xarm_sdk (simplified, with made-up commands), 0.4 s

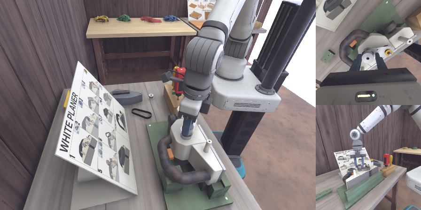R 347 493 166, 0 0 -100, -39 -92 0, 41. Base. Camera 444 856 537, 0 -78 -63, -100 -3 4
arm.set_servo_cartesian([346.6, 492.9, 165.6, -179.9, 0.3, -22.7])
arm.set_gripper_position(317)
base.move(0.0, 0.0, 0.0)

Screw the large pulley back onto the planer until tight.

arm.set_servo_cartesian([346.8, 493.2, 166.8, -180.1, 0.3, 0.6])
base.move(-0.1, 0.0, 0.0)
